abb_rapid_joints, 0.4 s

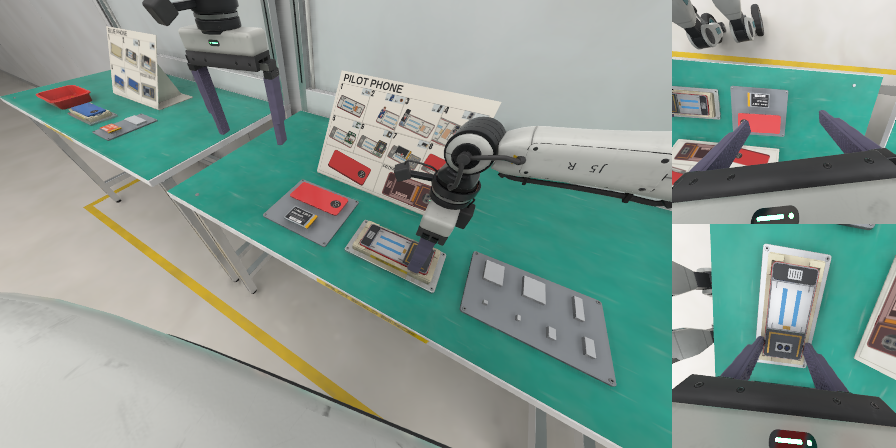R joints 100 21 -107 92 -80 77 -9, 468 -68 45, 0 0 -100, 98 -22 0, 75. L joints -48 138 52 75 121 -91 23, 520 335 236, 0 0 -100, 0 100 0, 128. Torso joints 299. Base. Camera 144 24 464, 62 20 -76, 31 -95 0
T_ROB_R: MoveAbsJ [100.4,20.5,-107.2,91.7,-80.4,76.5,-8.7], vmax, fine, tool0;
T_ROB_R: g_MoveTo 74.7;
T_ROB_L: MoveAbsJ [-47.7,138.1,51.7,75.0,120.7,-91.5,23.2], vmax, fine, tool0;
T_ROB_L: g_MoveTo 128.0;
Set_torso [298.6];
Set_base [0.0,0.0,0.0];

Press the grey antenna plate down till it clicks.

T_ROB_R: MoveAbsJ [101.0,20.6,-106.8,91.7,-79.9,77.2,-8.8], vmax, fine, tool0;
T_ROB_R: g_MoveTo 39.7;
